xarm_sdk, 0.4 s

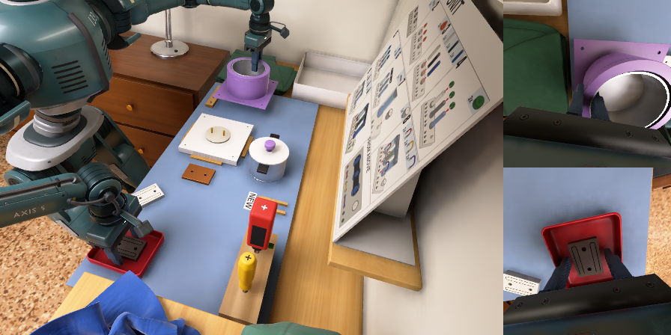R 337 -276 30, 1 0 -100, 1 -100 0, 62. L 427 435 140, 0 1 -100, -19 -98 -1, 14. Base. Camera 662 -543 654, -15 68 -71, 96 28 7
right.set_servo_cartesian([336.8, -275.5, 29.6, 179.8, -0.8, 0.6])
right.set_gripper_position(479)
left.set_servo_cartesian([427.3, 435.2, 140.0, -179.7, 0.4, -11.1])
left.set_gripper_position(105)
base.move(0.0, 0.0, 0.0)

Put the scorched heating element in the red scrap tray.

right.set_servo_cartesian([336.4, -275.5, 68.6, 179.9, -1.0, 0.5])
left.set_servo_cartesian([427.4, 434.5, 140.8, -180.0, 0.3, -11.2])
left.set_gripper_position(1)
base.move(0.0, -0.1, 0.0)
